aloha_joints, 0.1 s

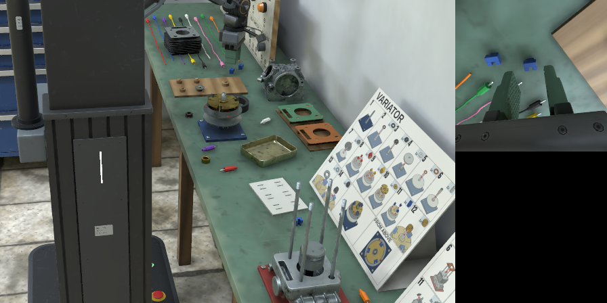R joints 54 63 57 0 61 -113, 411 -491 57, 0 1 -100, -86 51 1, 33. Torso joints 483. Base. Camera -1686 82 946, 83 -23 -50, -23 -97 6
[0.950, 1.092, 0.995, 0.000, 1.062, -1.981, 0.35, 0.483, 0.000, 0.000, 0.000]

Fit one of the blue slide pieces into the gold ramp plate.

[0.952, 1.121, 0.981, 0.000, 1.047, -1.965, 0.35, 0.483, 0.000, 0.000, 0.000]
